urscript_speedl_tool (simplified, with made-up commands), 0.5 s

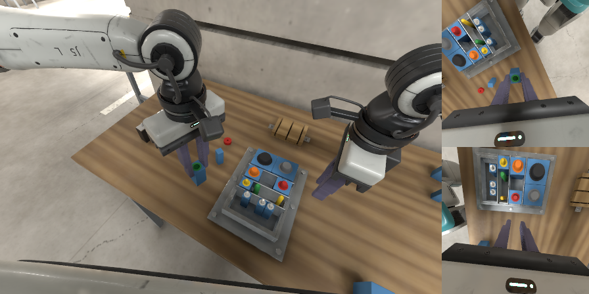R 223 367 177, 0 100 0, 54 0 84, 26. L -56 350 222, 0 100 0, -76 0 -64, 29. Base. Head 5 52. Camera 485, 0 78 62, 100 0 0

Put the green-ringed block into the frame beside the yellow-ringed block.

right: speedl(in_tool([-0.172, 0.172, 0.000, 0.01, 0.00, 0.14]), a=5)
right: rq_move(178)
left: speedl(in_tool([0.170, -0.145, -0.029, 0.01, 0.00, -0.54]), a=5)
left: rq_move(217)
set_base([0.000, 0.000, 0.000])
set_head([0.00, 0.00])
